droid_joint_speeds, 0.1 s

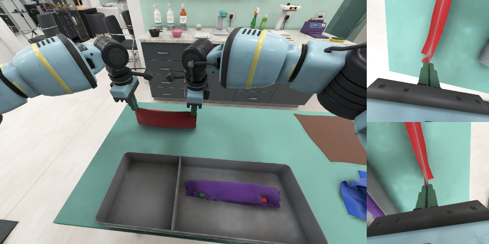R joints 133 12 -102 76 -80 82 -22, 589 -41 934, 10 -1 -100, 99 -11 10, 2. L joints 125 32 -90 79 90 -89 -49, 617 195 934, 9 -1 -100, -99 11 -9, 2. Torso joints 364. Base. Head 0 46. Camera 209 0 1267, 70 0 -72, 0 -100 0

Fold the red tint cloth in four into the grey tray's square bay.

[-0.04, 0.11, -0.05, 0.36, -0.09, -0.10, 0.25, 0.97, -0.09, 0.18, -0.01, 0.39, -0.07, 0.07, 0.21, 0.97, 0.000, 0.000, 0.000, 0.00, 0.00, 0.00]
